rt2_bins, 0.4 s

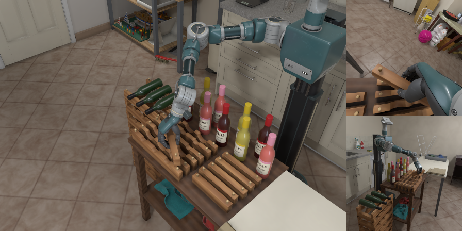R 664 -157 153, -8 26 -96, 87 -46 -20, 23, tips 16 30 125, 23 68 125, 4 68 124, -12 73 122, -28 75 109. Base. Camera 1253 563 1146, -47 -57 -67, -77 64 -1

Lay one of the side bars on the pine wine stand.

0 102 56 129 126 126 85 233 128 128 128 128 128 128 128 128 128 128 128 128 128 128 128 128 128 128
